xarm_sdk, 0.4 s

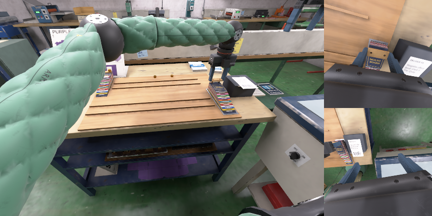R 599 -719 308, 0 0 -100, 0 -100 0, 110. L 663 -450 82, 0 0 -100, -13 -99 0, 57. Camera 142 -29 400, 74 -18 -65, -24 -97 -1
right.set_servo_cartesian([598.6, -718.5, 308.3, -179.9, 0.1, 0.0])
right.set_gripper_position(850)
left.set_servo_cartesian([663.2, -450.1, 82.3, -180.0, 0.1, -7.5])
left.set_gripper_position(443)

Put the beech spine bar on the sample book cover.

right.set_servo_cartesian([598.6, -718.5, 308.4, -179.8, 0.1, 0.0])
left.set_servo_cartesian([663.9, -450.0, 68.2, -180.0, 0.1, -7.5])
left.set_gripper_position(413)
